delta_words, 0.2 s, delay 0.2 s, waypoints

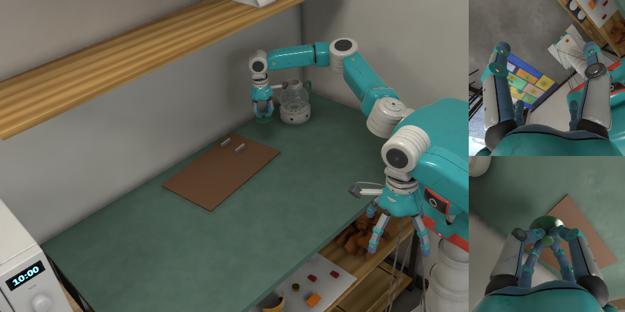R -2 959 1567, 0 100 1, -64 1 -77, 14, tips 0 -13 123, 14 0 123, 0 14 123, -13 0 123. L 253 765 730, 0 100 0, -57 0 82, 126, tips 0 73 123, 73 0 123, 0 -73 123, -73 0 123. Base. Camera 1109, -7 59 81, 99 12 0

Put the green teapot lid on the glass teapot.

R right 52 up 35 away 77 tipaway 0 close 14t500511494i482500490m501483491r515500492 L right 0 tipaway 0 B499500500
